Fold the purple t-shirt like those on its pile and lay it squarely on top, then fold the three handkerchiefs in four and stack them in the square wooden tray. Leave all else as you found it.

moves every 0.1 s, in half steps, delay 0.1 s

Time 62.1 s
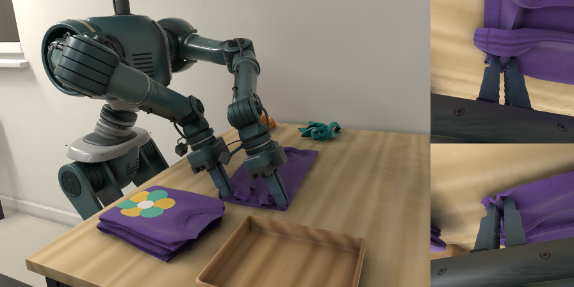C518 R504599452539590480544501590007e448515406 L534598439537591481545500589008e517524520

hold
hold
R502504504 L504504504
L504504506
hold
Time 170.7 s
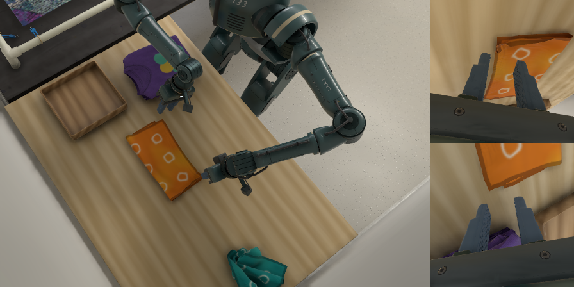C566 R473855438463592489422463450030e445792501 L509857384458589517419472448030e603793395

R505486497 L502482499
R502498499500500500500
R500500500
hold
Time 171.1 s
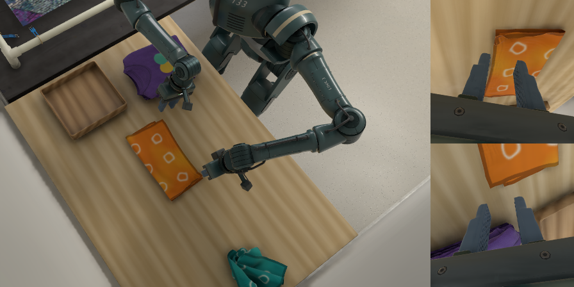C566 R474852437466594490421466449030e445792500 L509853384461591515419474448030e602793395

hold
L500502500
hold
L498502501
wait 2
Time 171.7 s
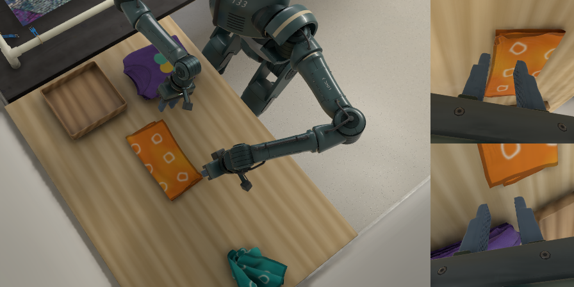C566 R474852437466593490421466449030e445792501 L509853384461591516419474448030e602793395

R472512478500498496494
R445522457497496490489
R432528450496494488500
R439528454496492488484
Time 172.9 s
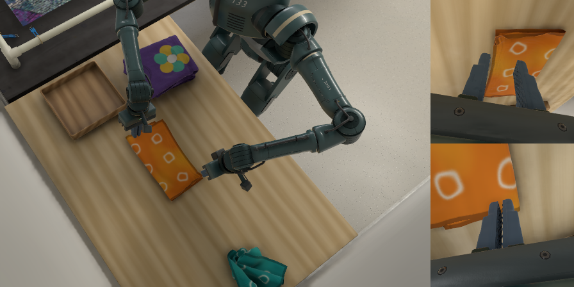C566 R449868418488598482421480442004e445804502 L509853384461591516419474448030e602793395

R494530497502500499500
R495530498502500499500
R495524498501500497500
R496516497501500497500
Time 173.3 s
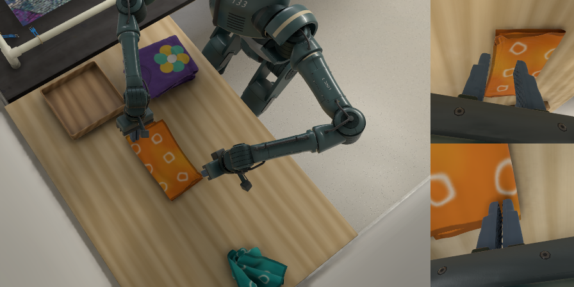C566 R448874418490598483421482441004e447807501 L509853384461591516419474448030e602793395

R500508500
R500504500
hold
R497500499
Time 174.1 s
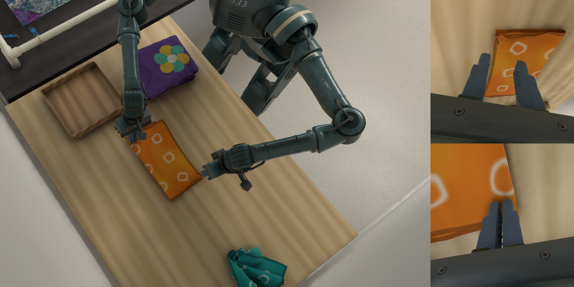C566 R446875417490598484421482441004e448807500 L509853384461591516419474448030e602793395

R486500494
R483500493
R483500493
R483500493
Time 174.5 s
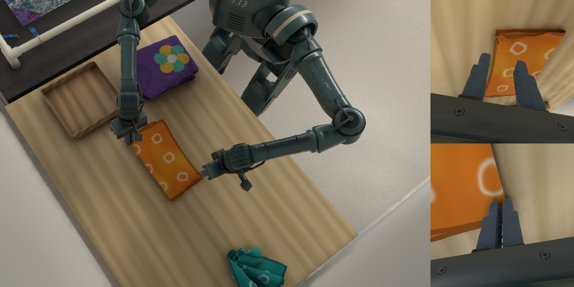C566 R443875416490598484421482441004e449807499 L509853384461591516419474448030e602793395

R488500495
hold
hold
hold
R505490502
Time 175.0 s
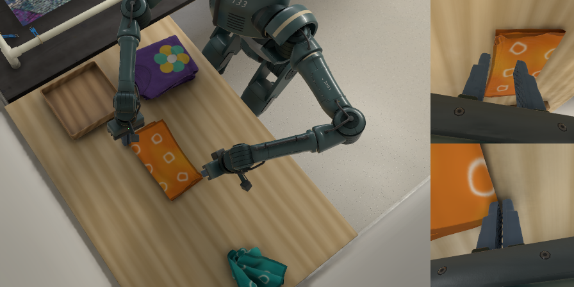C566 R441875415490598484421482441004e450807498 L509853384461591516419474448030e602793395

R511482503
R514482504
R517488507
R524496507
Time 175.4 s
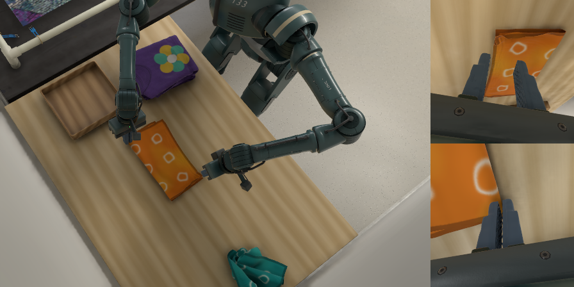C566 R443872416490598484421482441004e448806499 L509853384461591516419474448030e602793395

R527502508
R525506509
R521510509
R514512506
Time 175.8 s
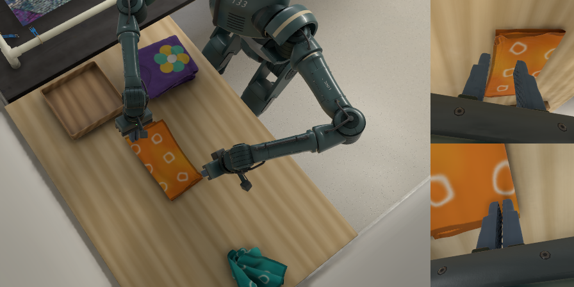C566 R449872418490598484421482441004e447806501 L509853384461591516419474448030e602793395

R505514502
R503514501
R501512502
R501508502
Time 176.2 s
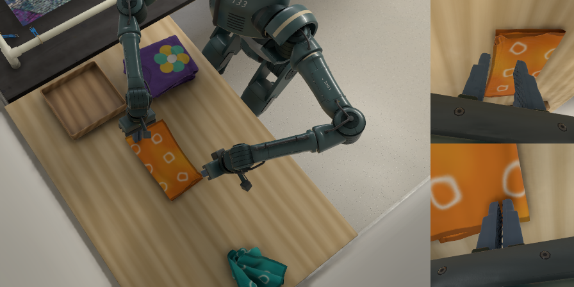C566 R450875418490598484421482441004e447808501 L509853384461591516419474448030e602793395

hold
R499502498
R497502499
R495502498
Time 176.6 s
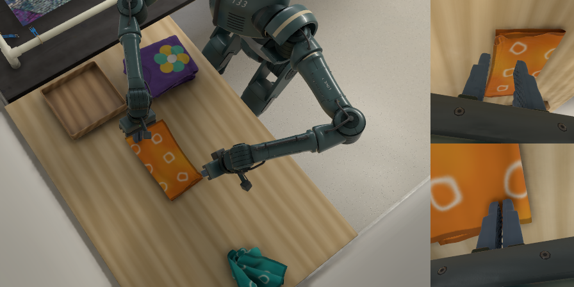C566 R450876418490598484421482441004e447808501 L509853384461591516419474448030e602793395

R492502498
R491502496
R488502495
R486502494
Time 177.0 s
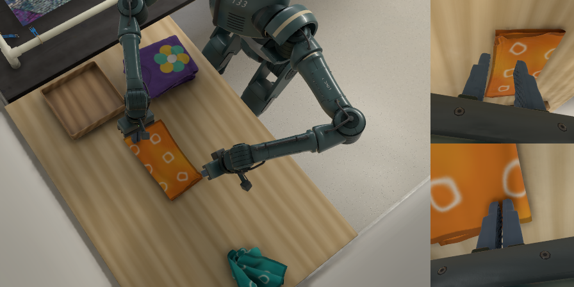C566 R448876418490598484421482441004e448808500 L509853384461591516419474448030e602793395

R483502493
R480502493
R480502493
R486502496
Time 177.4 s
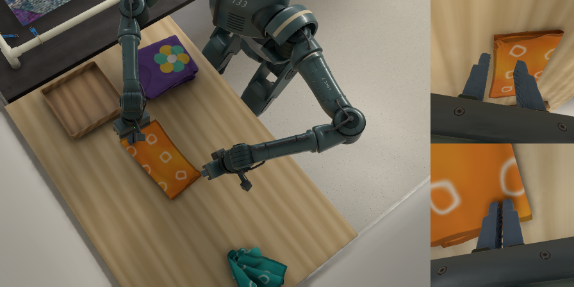C566 R445876416490598484421483441004e449808499 L509853384461591516419474448030e602793395

hold
hold
R500482500500500500506 L495498496495514498500
R502462499500500500511e494490501 L488496491492530498500e475490488
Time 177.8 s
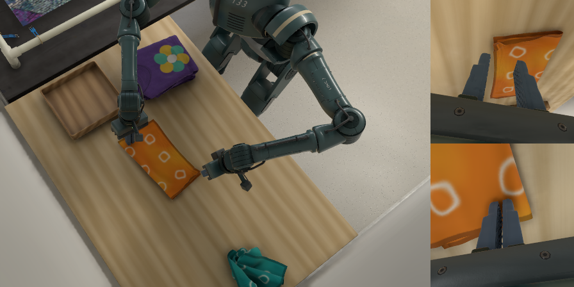C566 R444875416490598484421483441005e449807499 L509853383462591516417474451030e602793394

R503452501e489476501 L485494490489536497500
R505458504500502500506 L485494490487536498500
R505464504 L485496490486536496500
R508472502 L485494490486536496503
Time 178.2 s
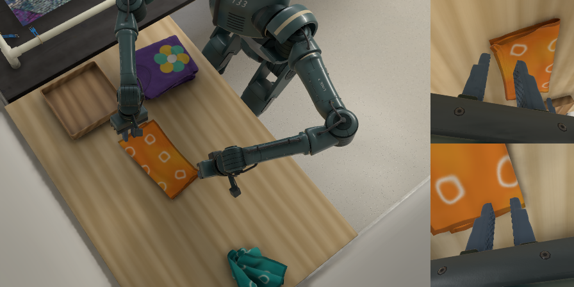C566 R445865417490598484421482442020e447802500 L505852381469593517406473478030e595791392

R508480502497510499500 L485494490487536498500
R511484503496520500500 L487496489487536498500
R513488507493524499500 L488498491489536497500
R515490508493524499504 L486496491489536497500
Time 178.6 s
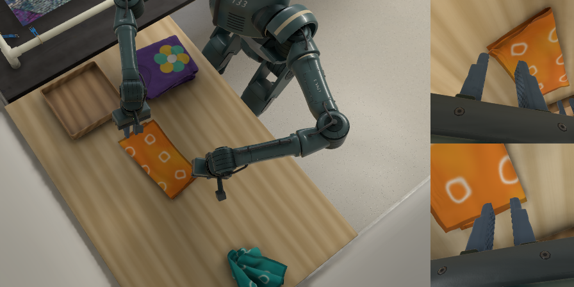C566 R447862418488598482414481452020e445801502 L503851379475596516404474506033e589791390

R518490508493526499500 L486496491486536496500
R521490509495526498500 L486496491486536496500
R522490511495524498500 L487496489487536498500
R525492509493524499503 L488498491489536497500
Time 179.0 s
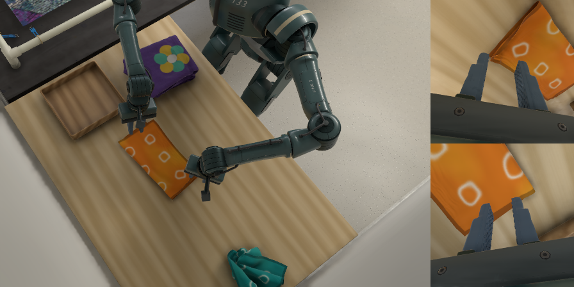C566 R451860420485597480407480470024e443800504 L500850377481597513409478534033e583790388

R526494511494524501500 L488498491489534497500
R526494511494526501500 L488498491486536496500e476492497
R526492511493526499500 L488498491486536496500e481488499
R528494510495524498503 L489498492487536498500
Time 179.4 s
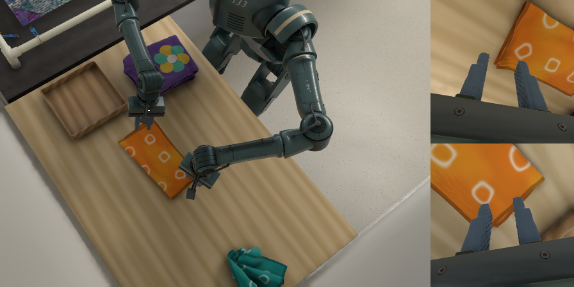C566 R457858422481596478403478489027e442799505 L497850375487599508421485559033e578789388

R527494508495524498500 L489500492489536497500
R527494508493524499500 L488498491487536498503
R525496509493524499500 L489498492487536498500
R524496507493526499503 L489498492487536498500
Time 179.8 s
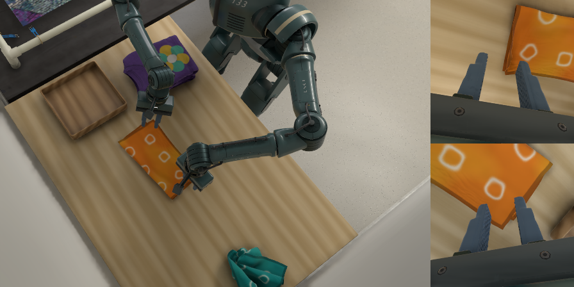C566 R463857424477595477403479508030e442799504 L495850373490599502439492579036e574788387

R523498506493526499500 L489500492488534495500
R522498504495524498500 L489500492489536497500
R517498502496524500500 L490500494493536499500
R516498500493524499503 L489500492498538501500
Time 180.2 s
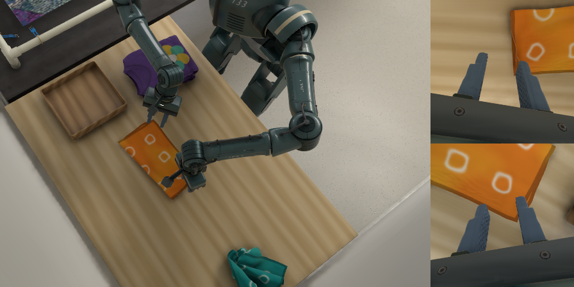C566 R467856425473594477406480527033e444799502 L492850372492600497463500593036e571788387

R513500500493524499500 L487502493500538500500e487494500
R510500497495524498500 L486502496500538500500
R506500494495520498500 L486500496501538502500
R505500493495514498500 L486502496501540502500
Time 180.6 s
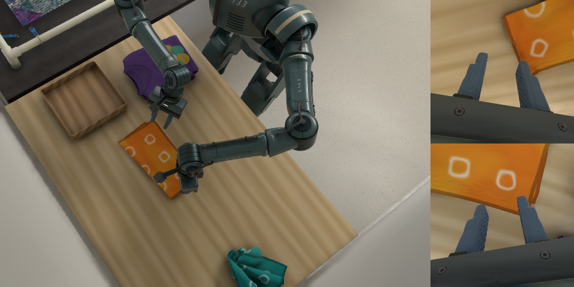C566 R469856424470593478412482543036e446800500 L490850370491600500490499600036e568788387

R505502493495510498500 L485502497501540502500
R505504493496510497500 L485502497501538502500
R504504491496510497500 L485502497501538502500
R504504491496510497500 L484502500500540500500
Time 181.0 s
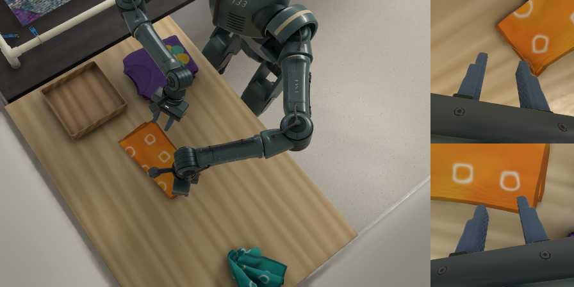C566 R471857423470593477415485551036e447801499 L486850370490599504520498598036e565789387

R505506493494510497500 L484504500500538500500
R505508493494510497500 L482504501501538502500
R504508491496510497500 L483504502501538502500
R506508490496508497500 L483502502499540503500e476498502
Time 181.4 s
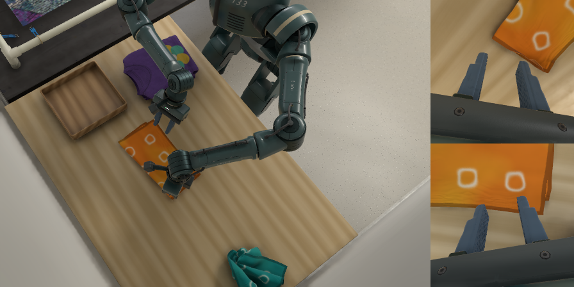C566 R472858421470592476419489558036e449803498 L483851370491599507547498588036e560790388

R506508490495508498500 L485504501499540503500
R504508491494510497500 L485502501501538502500
R504508491495510496500 L485504506500538500500
R504508491496510497500 L485504506500538500500
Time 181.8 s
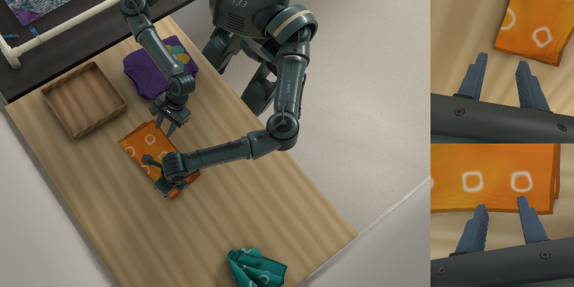C566 R473860419471592474423493563036e450804497 L479852370492599510570499571036e556791388

R504506491495510498500 L485504506500540500500
R504506491495510498500 L486504508501540502500
R504506491495510498500 L486504508501538502500
R505506493496510497500 L488504507501538502500
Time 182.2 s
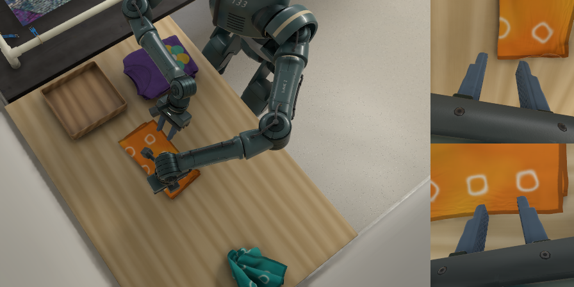C566 R474861417470592473428496569036e452806496 L476853372494599512588499548036e551792389

R505506493495510496500 L489506508501538502500e481498503
R503506494495510496500 L491506509500536500500
L493502508500522500500
L497502504500508500500
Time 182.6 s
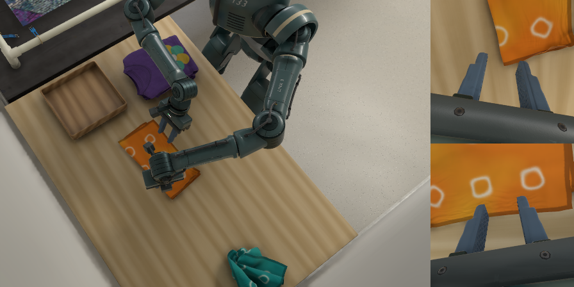C566 R474862416470592473432500574036e453807496 L474853374497599514597500525036e547792390

R499498498498500501500
hold
R500500500
L500500500500502500500
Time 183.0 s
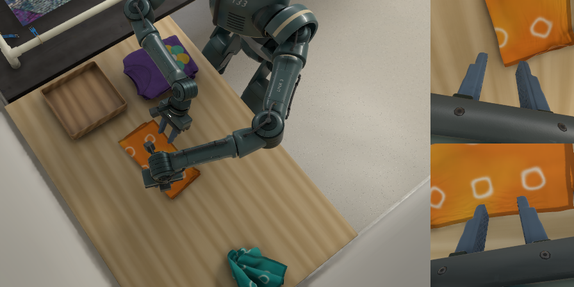C566 R474862415470591472432500574036e453807496 L474854374497599513597500525036e547792390

R501502497 L496502505500514500500
R503504494 L491504509500526500500
R503504494 L489506513500530500500
R503502494 L488508516500532500500
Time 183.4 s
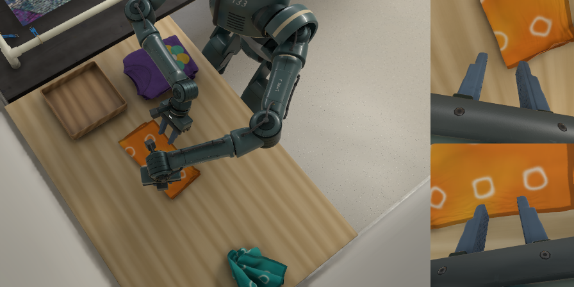C566 R475863414470591472432500574036e454807495 L473854375499599514600500510036e545793391

R503502494 L488508516500532500500
R503504494 L486510517500532500500
R503504494 L486510517500532500500
R503504494 L484512520500532500500
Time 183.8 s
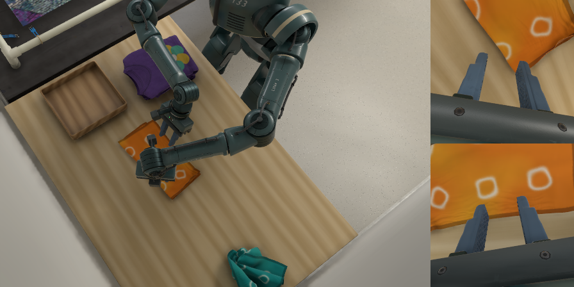C566 R476863413470591472432500574036e455807494 L470856379502599514599500486036e541794392

R502502495 L485512522500532500500
R502502495 L485512522500532500500
R503502494 L484512520500532500500e478502510
R503502494 L482512521500532500500e474496512
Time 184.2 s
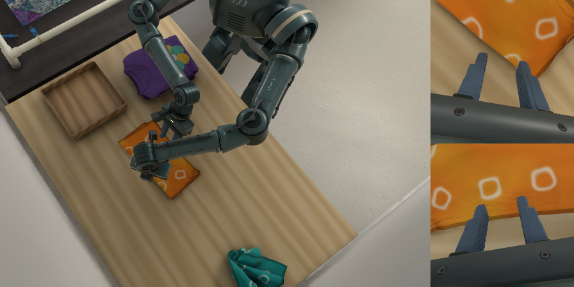C566 R476864412470591472432500574036e457808493 L467859384505599513593500462036e536795394

R501502493 L483512523500532500500e479500511
R502502495 L482514526500532500500
R503504494 L482516526500532500500
R502502495 L481514524500532500500
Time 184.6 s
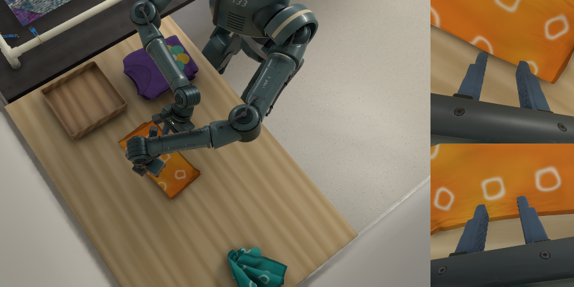C566 R477865410470591472432500574036e458808492 L463862389508599511581500441036e531796397

R502502495 L481516524500532500500
L484516525500530500500
R503500496 L490508515500518500500
L496502505
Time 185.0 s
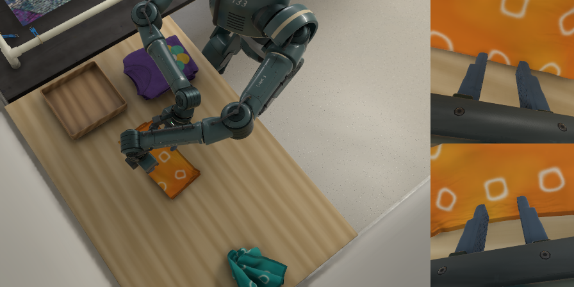C566 R477865410470591472432500574036e459808492 L459865393510599510568500427036e528798399

hold
R498500501
R498502501 L500502500
R497510499 L500510500
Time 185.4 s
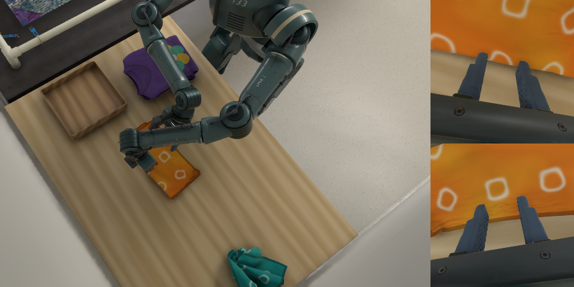C566 R477865410470591472432500574036e459808492 L459865393510599510568500426036e527798400

R499522498 L500520500
R499526498 L499526503
R497526499 L499526503
R497526499 L501526502
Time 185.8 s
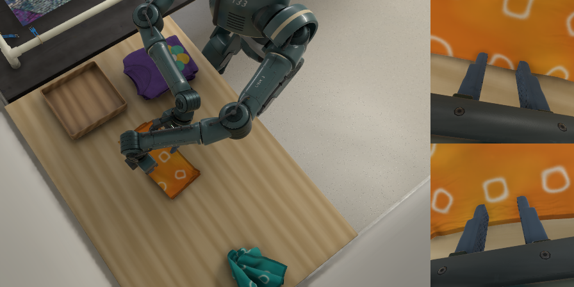C566 R477869409470591472432500574036e460809492 L459869394510599510568500426036e527800400

R497526499 L500526500
R498526496 L500526500
R496524497 L499524503
R498516501 L501514502500500500497
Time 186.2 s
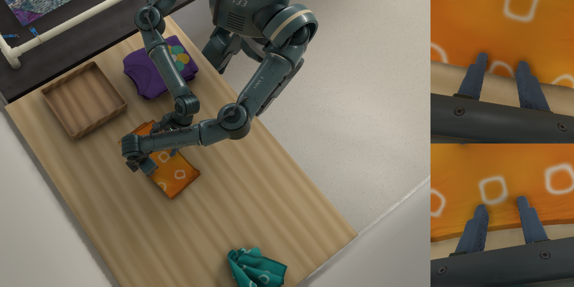C566 R476875409470591472432500574036e461813492 L459875394510599510568500426036e526804401

L500504500
L500504500500500500490
R500506500
L502504499500500500510
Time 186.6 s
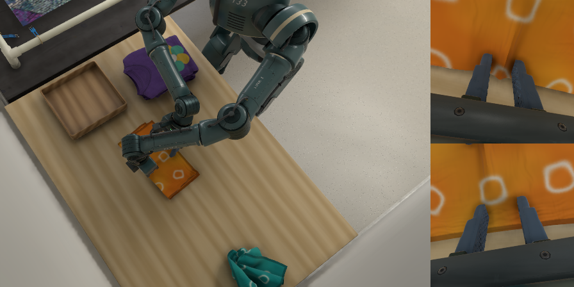C566 R476875409470591472432500574036e462813492 L459875394510599510568500426026e526804401

hold
hold
hold
hold
R500506500502500499491 L500504500499500498492
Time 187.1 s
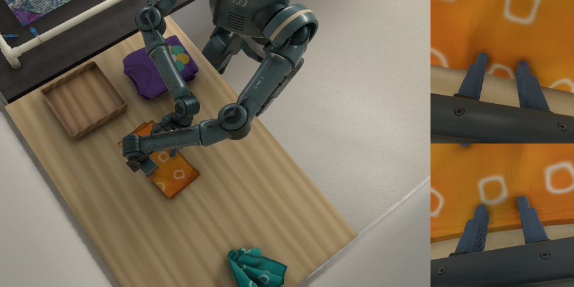C566 R476875409470591472432500574036e462813492 L459875394510599510568500426036e526804401

hold
hold
L501504497
R500506500500500500495 L501504497500500500495
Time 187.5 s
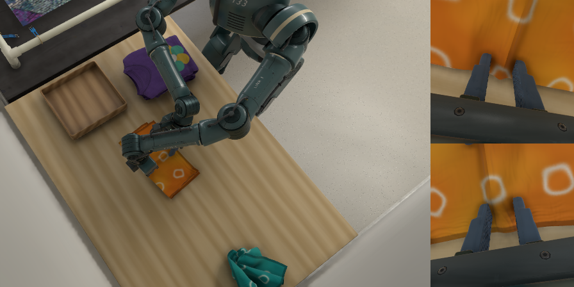C566 R476875409470591472432500574028e462813492 L459875394510599509567500426028e526804401

hold
hold
hold
R500506500501500497493 L502504499502500499493
hold
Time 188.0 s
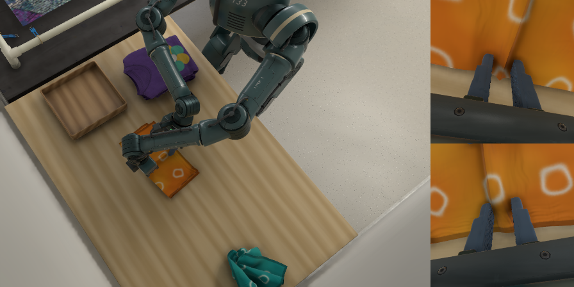C566 R476875409469591472432500574019e462813492 L459875394510599509567500426019e526804401

hold
hold
R500506500500500500494 L500504500499500498494
hold
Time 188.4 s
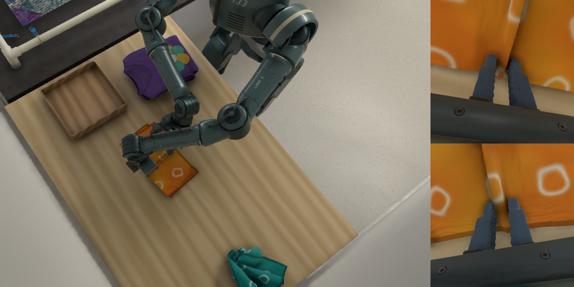C566 R476875409470591472432500574011e462813492 L459875394510599510567500426011e526804402

hold
hold
R500506500502500499496 L502504499500500500497
hold
